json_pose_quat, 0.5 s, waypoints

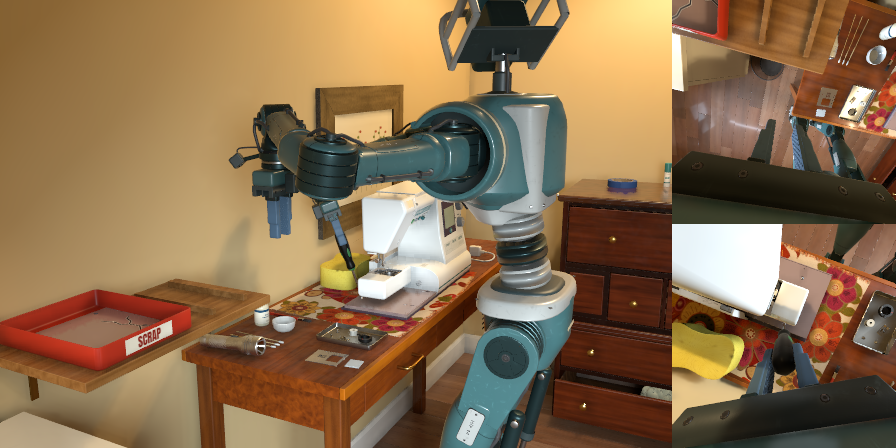R 511 -192 949, -27 -18 -95, -56 83 1, 25. L 359 328 1095, 1 0 -100, 1 -100 0, 24. Base. Camera -365 1397 1382, 48 -85 -21, -87 -49 -2
{"right": {"position": [0.511, -0.192, 0.949], "rotation": [0.158, 0.289, -0.943, 0.046], "gripper": 0.025}, "left": {"position": [0.359, 0.328, 1.095], "rotation": [0.002, 1.000, 0.003, 0.003], "gripper": 0.024}, "base": [0.000, 0.000, 0.000]}

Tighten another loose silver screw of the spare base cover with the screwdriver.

{"right": {"position": [0.513, -0.192, 0.949], "rotation": [0.159, 0.740, -0.652, -0.045], "gripper": 0.000}, "left": {"position": [0.359, 0.327, 1.096], "gripper": 0.025}}
